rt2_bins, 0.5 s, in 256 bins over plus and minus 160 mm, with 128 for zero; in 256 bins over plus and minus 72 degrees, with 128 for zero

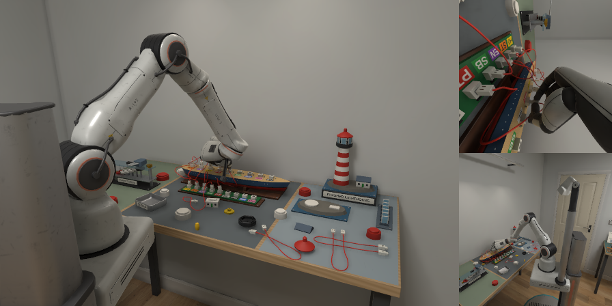R 734 -221 83, 78 -20 -59, 34 93 14, 0, tips 24 54 154, 26 81 156, 10 65 88, -14 62 79, -32 60 71. Base. Camera -574 -410 534, 95 11 -29, 11 -99 -2

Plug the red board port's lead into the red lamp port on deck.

0 128 128 126 128 128 128 255 129 133 125 129 123 125 128 128 129 128 128 129 128 128 128 128 128 128
